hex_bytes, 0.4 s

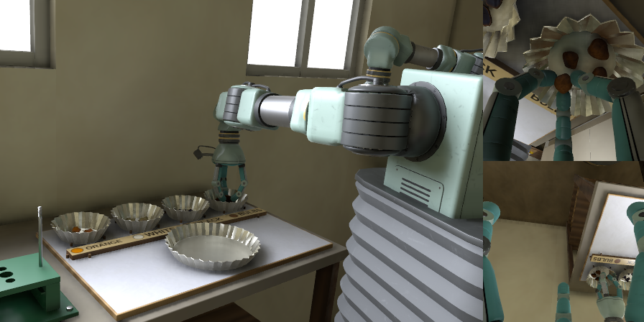R 346 209 1184, 0 100 0, -95 0 -32, 142, tips 0 -82 147, 71 41 147, -71 41 147. L -2 417 1257, 6 98 -16, -31 17 94, 18, tips 0 17 146, 15 -9 146, -14 -8 146. Base. Camera 468, 2 24 97, 100 -9 0

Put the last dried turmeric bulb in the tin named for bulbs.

8008008008008008000008008008008008008008008008008038208868197FB80BF9D800800800800800800800800800800800800
